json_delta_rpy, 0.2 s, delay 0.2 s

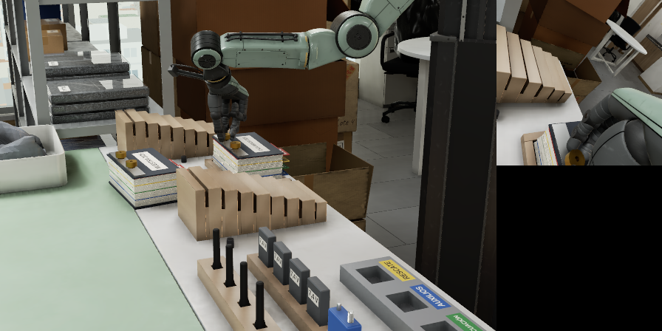R 300 -538 108, -1 0 -100, -100 -7 1, 17, tips 19 38 148, 31 73 150, 8 74 150, -13 51 67. Base. Camera 1785 358 583, -83 -46 -31, -48 87 -1

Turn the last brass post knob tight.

{"arm": {"grip": 0.02, "thumb": {"thumb_x": 0.0, "thumb_y": -1.8, "thumb_z": 0.0}}}
